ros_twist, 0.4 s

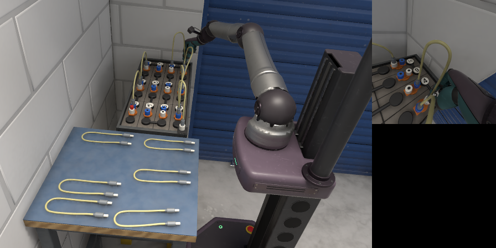R 345 -717 81, 26 15 -95, 50 -87 0, 0, tips 15 36 125, 16 54 126, 6 44 74, -10 40 66, -21 39 60. Base. Camera 332 763 792, -2 -79 -61, -100 -5 9

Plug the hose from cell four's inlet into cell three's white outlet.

twist: {linear: {x: -0.004, y: 0.010, z: -0.055}, angular: {x: 0.00, y: 0.00, z: 0.00}}
gripper: {position: 0.000}
thumb: {thumb_x: 0.003, thumb_y: 0.017, thumb_z: -0.007}
index: {index_x: 0.005, index_y: -0.032, index_z: -0.007}
middle: {middle_x: 0.000, middle_y: 0.000, middle_z: -0.008}
ring: {ring_x: 0.000, ring_y: 0.000, ring_z: -0.005}
little: {little_x: 0.000, little_y: -0.001, little_z: -0.004}
cmd_vel: {linear: {x: 0.000, y: 0.000}, angular: {z: 0.000}}
